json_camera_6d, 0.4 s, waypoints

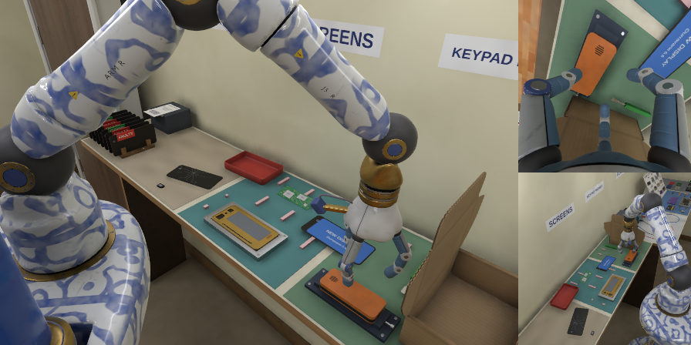R 187 167 624, 1 86 51, 73 -36 59, 73, tips 0 -45 147, 38 22 146, -39 22 146. Base. Camera 1360, -1 -86 -51
{"arm": {"position": [0.187, 0.167, 0.624], "rotation": [-0.689, -0.369, 0.624, 0.725, -0.358, 0.588], "gripper": 0.073, "thumb": [0.000, -0.045, 0.147], "index": [0.038, 0.022, 0.146], "middle": [-0.039, 0.022, 0.146]}, "base": [0.000, 0.000, 0.000]}

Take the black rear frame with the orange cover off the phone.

{"arm": {"position": [0.177, 0.190, 0.621], "rotation": [-0.687, -0.368, 0.627, 0.727, -0.362, 0.584], "gripper": 0.074, "thumb": [0.000, -0.045, 0.147], "index": [0.039, 0.023, 0.146], "middle": [-0.039, 0.023, 0.146]}, "base": [0.000, 0.000, 0.000]}
